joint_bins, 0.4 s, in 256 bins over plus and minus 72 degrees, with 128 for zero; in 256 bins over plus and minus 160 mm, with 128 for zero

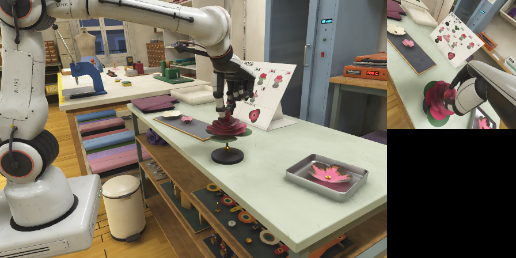R joints 5 8 97 16 64 -78, 630 72 165, -3 3 -100, 75 67 -1, 17, tips 21 39 176, 21 94 178, 9 61 105, -14 57 93, -31 56 84. Torso joints 405. Base. Camera 364 -680 398, 19 92 -34, 97 -22 -6

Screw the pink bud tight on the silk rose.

132 151 98 116 182 56 31 128 128 128 128 128 128 128 128 128 128 128 128 128 128 128 128 128 128 128
